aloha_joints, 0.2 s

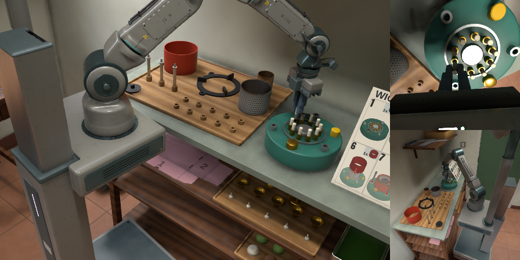R joints 31 42 -8 84 6 55 -19, 531 -347 138, 0 0 -100, -37 -93 0, 9. Torso joints 586. Base. Camera -450 -823 786, 59 55 -59, 71 -71 4
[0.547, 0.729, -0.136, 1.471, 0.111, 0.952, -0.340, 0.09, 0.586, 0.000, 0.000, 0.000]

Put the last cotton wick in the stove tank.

[0.547, 0.729, -0.136, 1.474, 0.111, 0.947, -0.339, 0.06, 0.586, 0.000, 0.000, 0.000]
